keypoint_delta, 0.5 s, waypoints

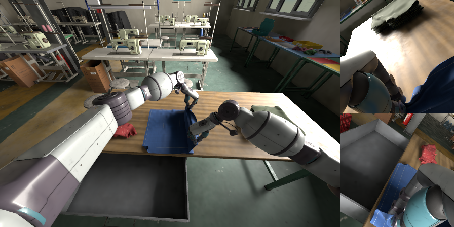R 146 567 348, 1 100 -1, -100 1 3, 0, tips 20 50 153, 31 62 155, 8 61 154. L 154 582 661, -1 100 0, -100 -1 -1, 0, tips 22 -46 154, 30 -62 155, 11 -61 155. Base. Head 0 45. Camera 1471, 0 71 71, 100 0 0

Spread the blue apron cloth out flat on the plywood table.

R465527500499499500499499501t506536483i497474487m499487493 L472520502500499500500499500t504460481i498526488m496512493 B500500500
